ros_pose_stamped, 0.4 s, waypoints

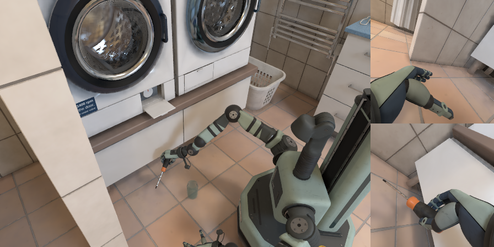R 677 -237 227, 36 -12 -92, 93 5 36, 26, tips 14 17 105, 18 57 105, 4 55 105, -10 53 102. L 484 135 120, 60 -72 -34, -74 -67 12, 81, tips 13 10 103, 18 -89 104, 3 -89 105, -11 -90 102. Camera 443 700 1380, 9 -74 -67, -99 -12 -1
right_pose: {position: {x: 0.6770, y: -0.2373, z: 0.2270}, orientation: {x: 0.682, y: 0.705, z: 0.085, w: 0.175}}
right_gripper: {position: 0.0261}
right_thumb: {thumb_x: 0.0138, thumb_y: 0.0170, thumb_z: 0.1046}
right_index: {index_x: 0.0175, index_y: 0.0565, index_z: 0.1054}
right_middle: {middle_x: 0.0038, middle_y: 0.0547, middle_z: 0.1053}
right_ring: {ring_x: -0.0103, ring_y: 0.0527, ring_z: 0.1021}
left_pose: {position: {x: 0.4839, y: 0.1354, z: 0.1202}, orientation: {x: 0.761, y: -0.302, z: 0.504, w: 0.276}}
left_gripper: {position: 0.0806}
left_thumb: {thumb_x: 0.0126, thumb_y: 0.0103, thumb_z: 0.1033}
left_index: {index_x: 0.0178, index_y: -0.0890, index_z: 0.1043}
left_middle: {middle_x: 0.0033, middle_y: -0.0895, middle_z: 0.1053}
left_ring: {ring_x: -0.0106, ring_y: -0.0901, ring_z: 0.1021}

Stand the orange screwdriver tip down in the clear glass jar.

right_pose: {position: {x: 0.6195, y: -0.2210, z: 0.3018}, orientation: {x: 0.567, y: 0.769, z: -0.060, w: 0.287}}
right_gripper: {position: 0.0114}
right_thumb: {thumb_x: 0.0144, thumb_y: 0.0457, thumb_z: 0.0950}
right_index: {index_x: 0.0167, index_y: 0.0413, index_z: 0.1007}
right_middle: {middle_x: 0.0041, middle_y: 0.0454, middle_z: 0.1018}
right_ring: {ring_x: -0.0105, ring_y: 0.0488, ring_z: 0.1006}
left_pose: {position: {x: 0.4838, y: 0.1354, z: 0.1202}, orientation: {x: 0.761, y: -0.302, z: 0.504, w: 0.275}}
